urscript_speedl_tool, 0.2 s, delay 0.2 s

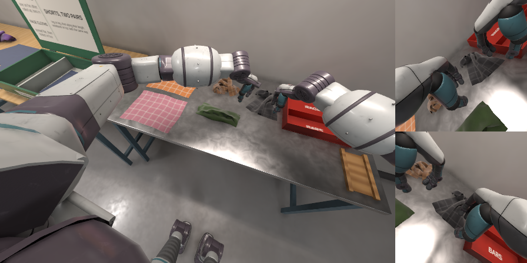R 405 546 504, 0 100 0, 26 0 97, 38, tips 21 29 153, 30 87 154, 6 87 154. L 253 545 578, 0 100 -1, -67 -1 -74, 38, tips 21 -29 153, 30 -87 154, 6 -87 154. Base. Head 24 57. Camera 671, 0 84 54, 100 0 0

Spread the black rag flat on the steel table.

speedl(in_tool([-0.070, 0.039, 0.037, -0.05, -0.01, 0.05]), a=5) # right
rq_move(175) # right
set_thumb([0.000, 0.000, 0.000]) # right
set_index([0.000, 0.000, 0.000]) # right
set_middle([0.000, 0.000, 0.000]) # right
speedl(in_tool([0.051, -0.088, 0.039, 0.03, -0.01, 0.04]), a=5) # left
rq_move(175) # left
set_thumb([0.000, 0.000, 0.000]) # left
set_index([0.000, 0.000, 0.000]) # left
set_middle([0.000, 0.000, 0.000]) # left
set_base([0.000, 0.000, 0.00])
set_head([0.00, 0.00])
